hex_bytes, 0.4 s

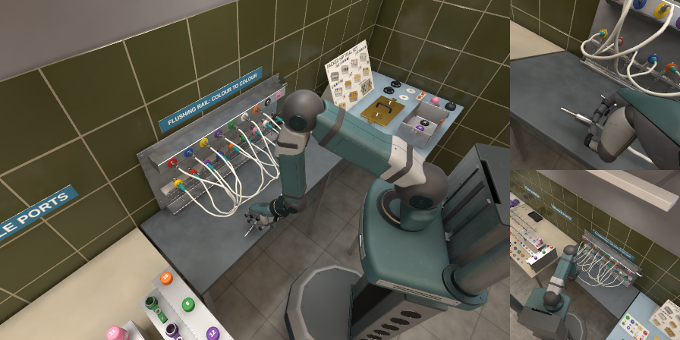R 5 947 541, -20 95 -22, -73 0 68, 0, tips 18 37 106, 20 54 108, 7 44 65. Base. Camera 983, 1 75 66, 100 -1 0

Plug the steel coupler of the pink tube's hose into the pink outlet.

7EB7CB6EE84E800894FEA80080080080080080080080D7EE800800800
